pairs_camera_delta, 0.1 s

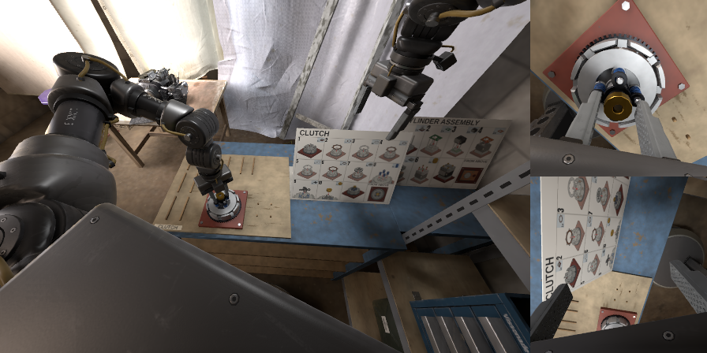R 280 -143 453, 0 62 79, 36 74 -58, 110. L -165 68 649, 1 61 79, 83 -44 34, 39. Base. Head 24 52. Camera 671, 0 -62 -79

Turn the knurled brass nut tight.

R: position x=+0 y=+0 z=+0 | L: position x=+0 y=+0 z=+0 rotation rx=+0.0 ry=-18.3 rz=-23.4 | base forward=+0 left=+0 turn_left=+0.0
